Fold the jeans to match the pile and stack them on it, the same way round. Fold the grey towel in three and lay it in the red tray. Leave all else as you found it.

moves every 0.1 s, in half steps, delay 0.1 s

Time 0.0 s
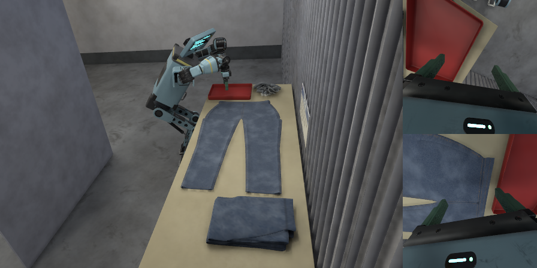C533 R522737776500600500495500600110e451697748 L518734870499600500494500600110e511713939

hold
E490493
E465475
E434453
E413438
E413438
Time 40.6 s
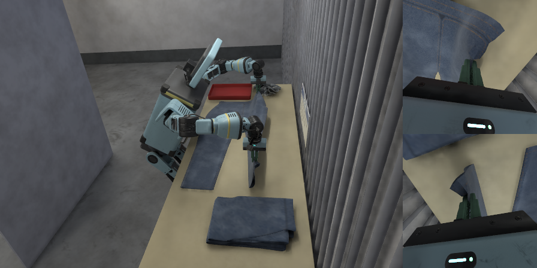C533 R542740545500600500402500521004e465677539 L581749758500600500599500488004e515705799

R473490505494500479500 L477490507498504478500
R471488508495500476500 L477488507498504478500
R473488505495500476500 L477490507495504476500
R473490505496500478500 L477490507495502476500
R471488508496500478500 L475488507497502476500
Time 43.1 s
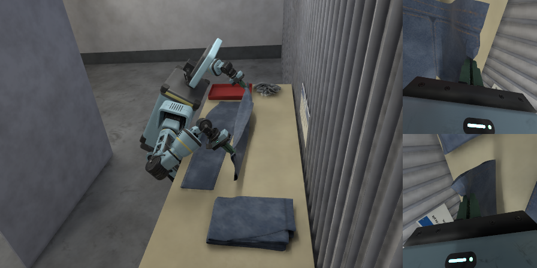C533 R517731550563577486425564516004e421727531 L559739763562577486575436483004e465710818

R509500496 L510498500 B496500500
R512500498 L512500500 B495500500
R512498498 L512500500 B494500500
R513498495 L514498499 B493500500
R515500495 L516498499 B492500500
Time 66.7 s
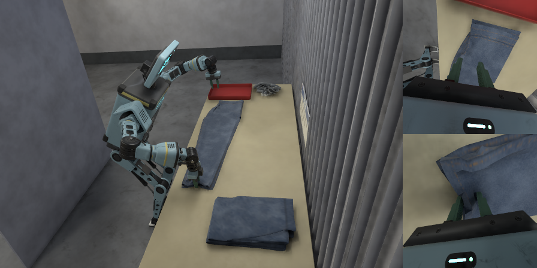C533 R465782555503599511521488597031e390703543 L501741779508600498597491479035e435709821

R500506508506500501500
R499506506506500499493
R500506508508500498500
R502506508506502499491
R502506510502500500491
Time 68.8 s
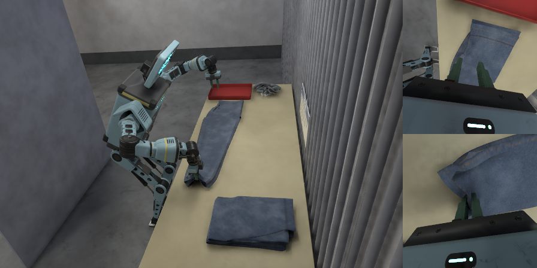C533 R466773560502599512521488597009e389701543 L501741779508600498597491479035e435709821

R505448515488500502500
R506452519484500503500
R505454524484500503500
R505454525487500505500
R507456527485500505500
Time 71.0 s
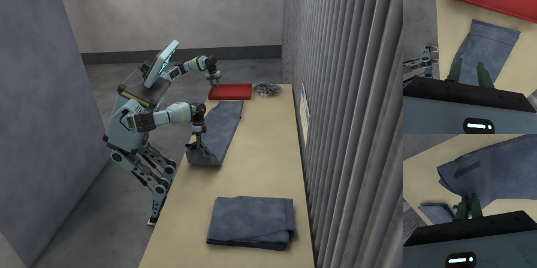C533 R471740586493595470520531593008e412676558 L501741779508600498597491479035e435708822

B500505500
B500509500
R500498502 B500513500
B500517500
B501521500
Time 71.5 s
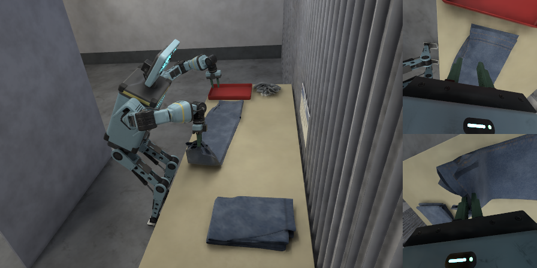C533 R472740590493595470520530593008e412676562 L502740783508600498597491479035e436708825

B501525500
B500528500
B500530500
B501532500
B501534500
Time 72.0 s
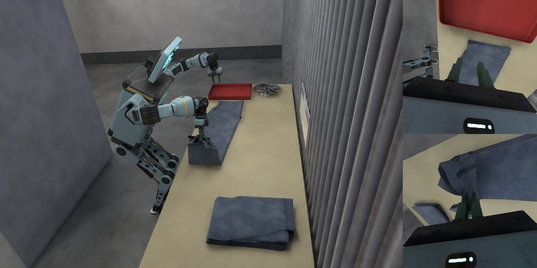C533 R476740606493595470520531593008e416676579 L506740800508600498597491479035e440708842

B501536500
B500537500
B500537500
B501537500
B501537500
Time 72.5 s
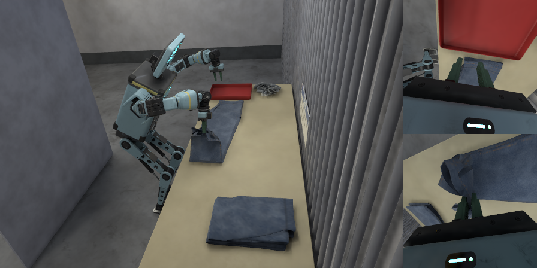C533 R479740624493595470520531593008e419676595 L510741818508600498597491479035e443708858

B501537500
B500536500
B500533500
B501531500
B501529500
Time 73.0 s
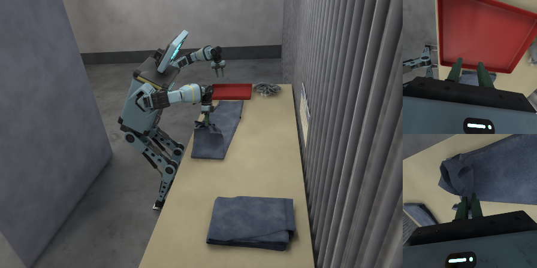C533 R484740644493595470520531593008e424676614 L514741837508600497597491479035e447708878

B500526500
B500522500
B500519500
B500515500
B501512500
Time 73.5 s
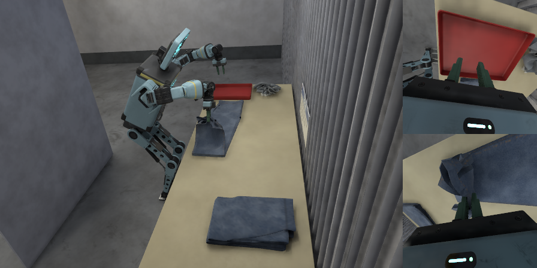C533 R487740657493595470520531593008e427676629 L517741850508600498597491479035e450708892

B501508500
hold
hold
hold
hold
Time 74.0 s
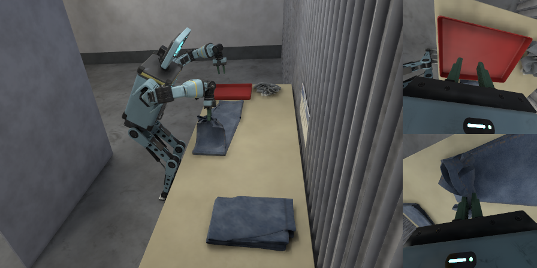C533 R487740658493595470520531593008e428676631 L517740851508600498597491479035e451708894

hold
hold
hold
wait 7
R500500498
R499500494 B500502500
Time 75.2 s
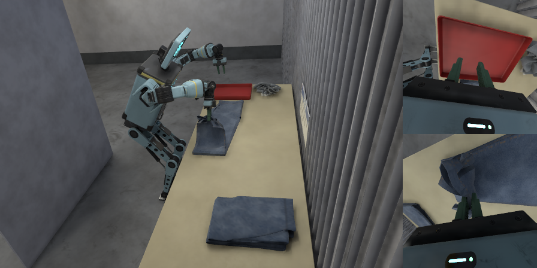C533 R487740658493595470520531593008e428676631 L517741852508600498597491479035e451708894

R498498492 B500504500
R498498492 B500505500
R498498490 B500506500
R497500486 B500507500
R496500482 B500508500
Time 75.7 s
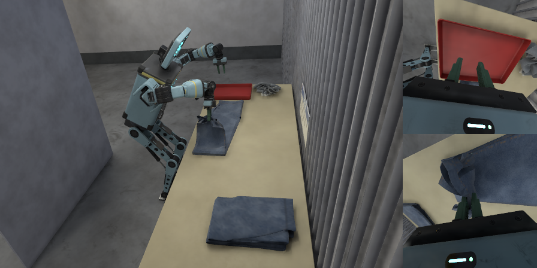C533 R487740658493595470520530593008e427677632 L518741854508600498597491479035e452708896

R494500483 B500510500
R494498481 B501511500
R496498478 B501512500
R495500476 B500512500
R495500475 B500513500
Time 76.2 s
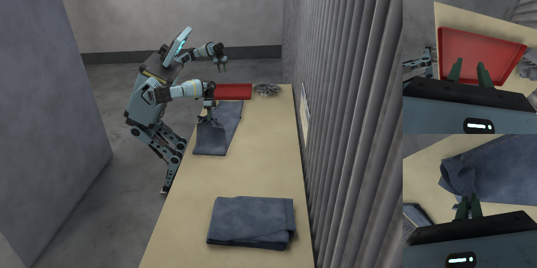C533 R487740658493595470520531593008e425678635 L519741860508600498597491479035e453708902

R493498473 B500514500
R494498473 B500515500
R494500473 B500515500
R492500471 B501515500
R491500467 B501516500
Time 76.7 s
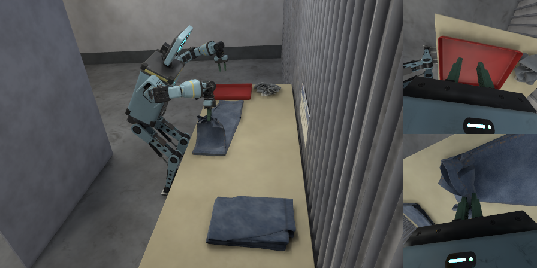C533 R487740658493595470520531593008e422679640 L521741868508600498597491479035e454708909

R493500467 B500516500
R494498469 B500517500
R494498469e484514489 B500517500
R494498469 B500517500
R494500469 B501516500
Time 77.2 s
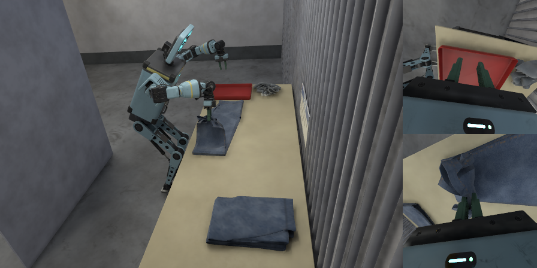C533 R487740658493595470520530593008e418683647 L523741877508600498597491479035e457709920

R492500469 B501516500
R494500469 B500516500
R494498469 B500516500
R492498471 B500515500
R493500473 B500514500
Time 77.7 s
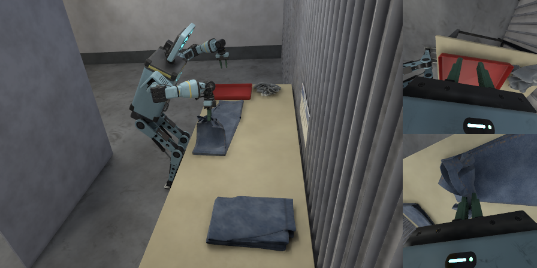C533 R487740658493595470520530593008e416684653 L525741885508600498597491479035e458708927

R494500473 B501514500
R495500475 B501513500
R496500478 B500512500
R496498478 B500511500
R494498479 B500511499
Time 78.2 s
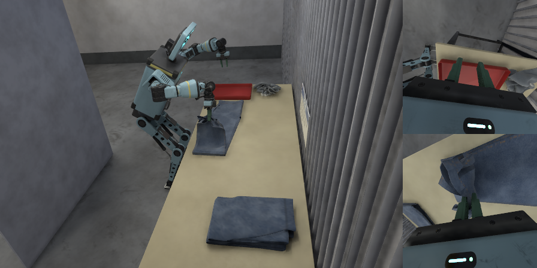C533 R487740658493595470520530593008e415686659 L527741893508600498597491479035e460708935

R496500482 B500509499
R497500486 B500508500
R497500486 B500507501
R498500488 B500506500
R498498492 B500504500
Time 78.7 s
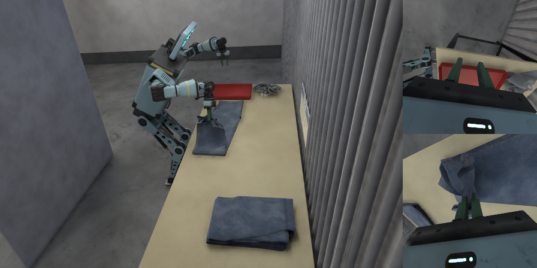C533 R487740658493595470520530593008e414687663 L527741897508600498597491479035e461708939

R498500492 B500503500
hold
hold
hold
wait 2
R501500504494500501500
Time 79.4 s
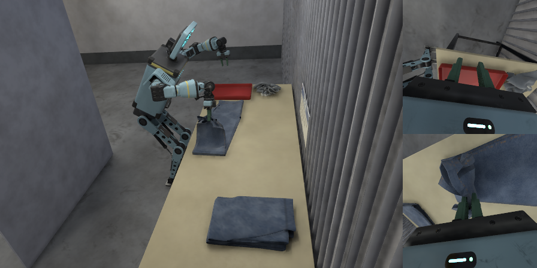C533 R487740658493595470520530593008e414687664 L528741897508600498597491478035e462708940

R501502506488500502500
R502506510482500504500
R505510513478500504500
R506512517476500505500
R504514518476500505500
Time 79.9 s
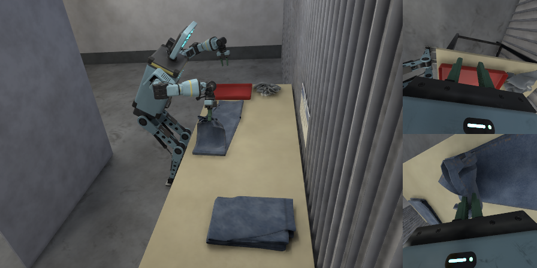C533 R488742660490590457519544587008e417685665 L528741898508600498597491478035e462708940

R503516516476500505500
R503518516476500505500
R506518517476498505500
R506518519478498504500
R504522520479500506500
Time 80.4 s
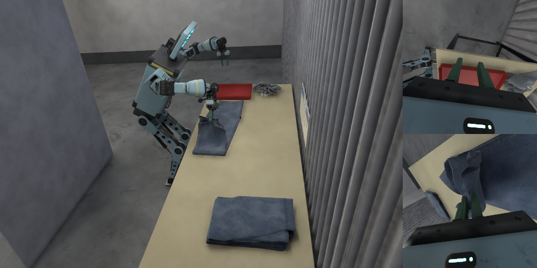C533 R489747665487577438516564575008e427683669 L528741898508600498597491478035e462708940

R504522520480500504500
R505526524486500503500
R505530524490500502500
R507532523492500502500
R507532523492500502500
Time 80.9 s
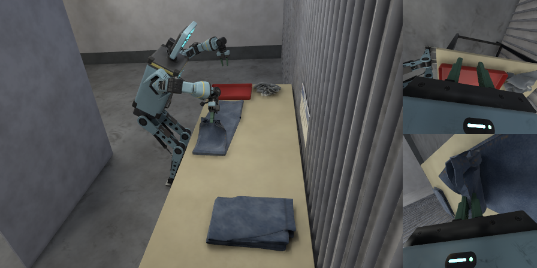C533 R490754671484567427514574565008e438683675 L528741898508600498597491478035e462708940

R504532522492500502500
R504532522492500502500
R506532519494500501500e532524516
R506534519495500503500
R504534520494500501500
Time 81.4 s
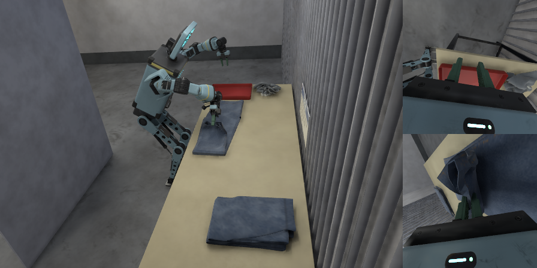C533 R492764677483561423513579560008e448687680 L528741898508600498597491478035e462709940

R504534520492500502500
R503528516
R504518511496500501500
R503508505
R500504502
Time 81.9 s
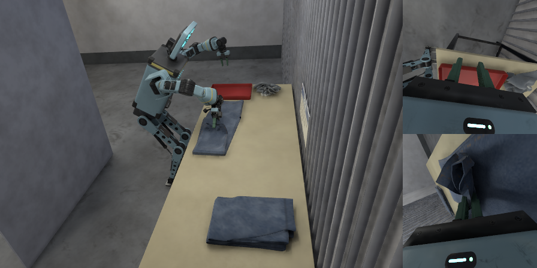C533 R493771681482557420512582556008e455692685 L528741898508600498597491478035e462709940

hold
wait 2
E493501
E470506
E439512
E413518
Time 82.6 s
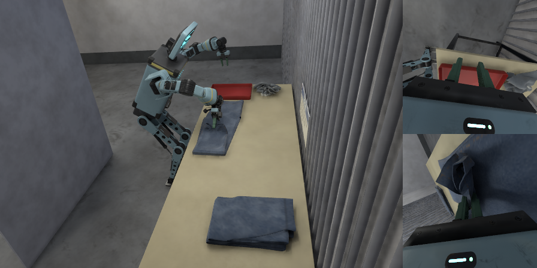C533 R493771681482557420512582556008e456693685 L528741898508600498597491479035e462709940

E404519
E418517
E448510
hold
hold
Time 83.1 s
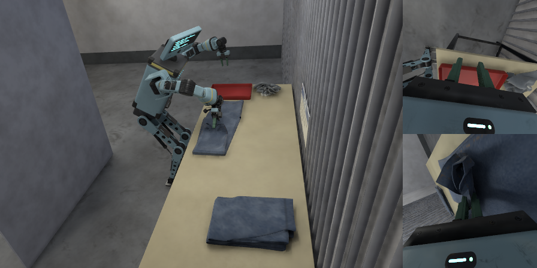C533 R493771681482557420512582556008e456693685 L528741898508600498597491478035e462709940

hold
hold
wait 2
R500498503500500500532
R501496504
hold
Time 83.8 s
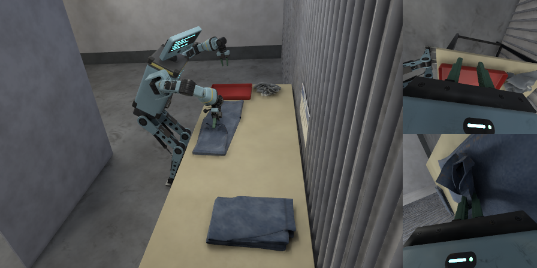C533 R493771681482557420512582556016e456693685 L528741898508600498597491478035e462709940

R500498500
hold
hold
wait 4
R503500513504500499500
R506498526507500499500
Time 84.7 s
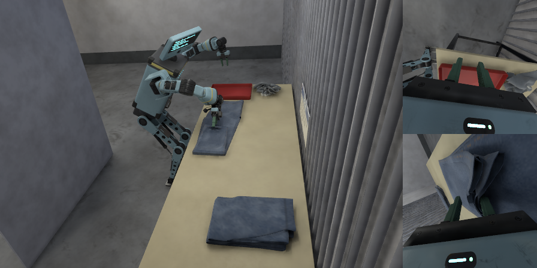C533 R493770682482558420513582556040e456692685 L528741898508600498597491478035e462709940

R508492538509500498500
R509484545513500497500
R509478542517498496500
R508476535522500495500
R506472526526500494500
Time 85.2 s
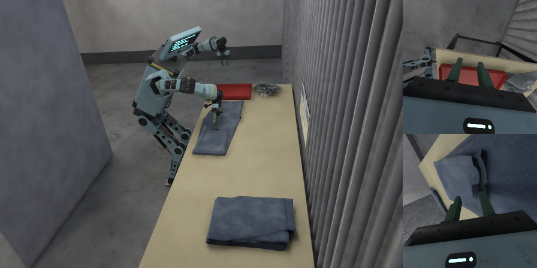C533 R495767691484566427514575565040e456690686 L528741898508600498597491479035e462709940

R504468520529500494500
R503462516529500494500
R503458513529500494500e459490469
R502460509529500494500
R503464503529500494500
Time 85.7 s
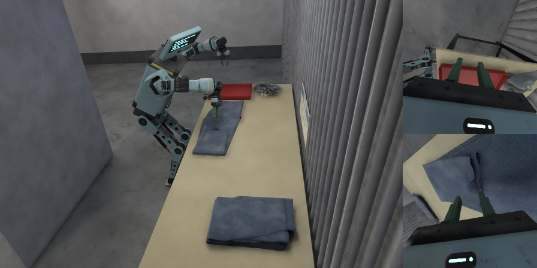C533 R497758697489584447518554582040e447685680 L528741898508600498597491478035e461708940

R500464497529500494500
R498462491529500494500
R497462484529500494500
R495460478527500495500
R495458475525502495500
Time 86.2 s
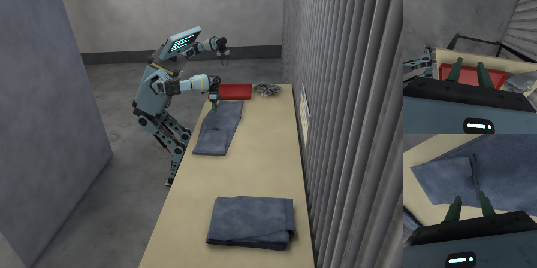C533 R496746695495597475520526594040e431685670 L528741898508600498597491479035e461708940

R495460475523502494500
R495460473522500495500
R494462474520500496500
R495468478516500497500
R497478484512500498500e486510493
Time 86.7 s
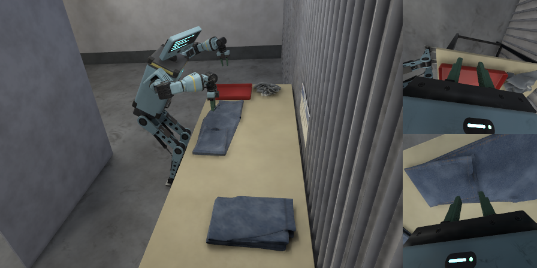C533 R494735688500600496522504598040e421686666 L528741898508600498597491479035e461708940

R499488493507500499500
hold
hold
hold
hold
B500497500
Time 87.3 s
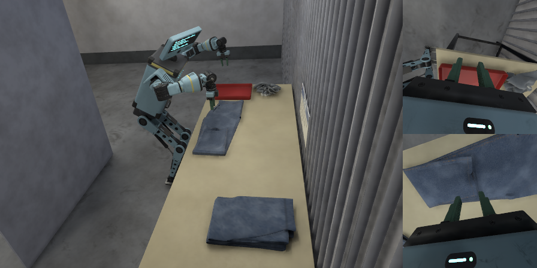C533 R494733687500600500521499598040e420687665 L528741898508600498597491479035e462708940

B500494500
B501490500
B501487500
B501484500
B501481500
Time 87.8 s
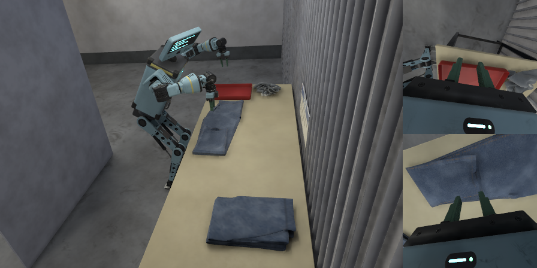C533 R493733681500600500521500598040e419687659 L527741892508600498597491478035e461708934

B501478500
B502475500
B502473500
B502471500
B502469500
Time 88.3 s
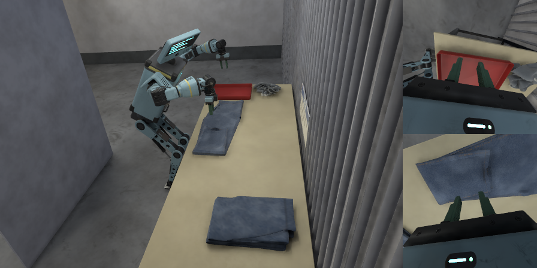C533 R492733669500600500521500598040e418687649 L525741880508600498597491478035e459708924

B502467500
B502466500
B502464500
B502463500
B502462499
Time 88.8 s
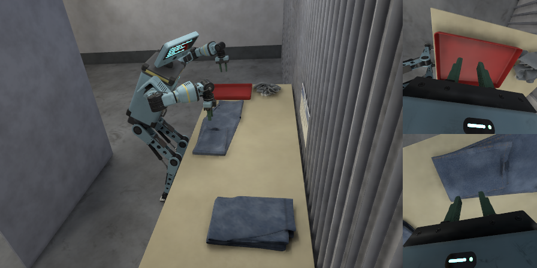C533 R489733648500600500521500598040e414687627 L522741859508600498597491478035e456708901

B503461499
B503461500
B502462500
B502462500
B502462500
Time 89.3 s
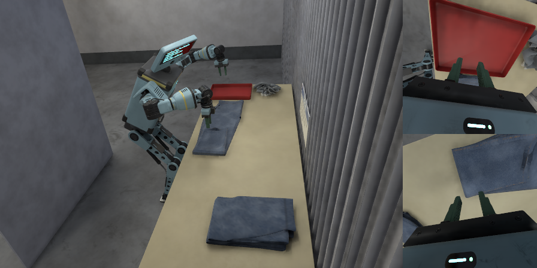C533 R486733629500600500521500598040e412687609 L520741839508600498597491478035e454708884

B502463500
B502465500
B503466500
B503467500
B502469500
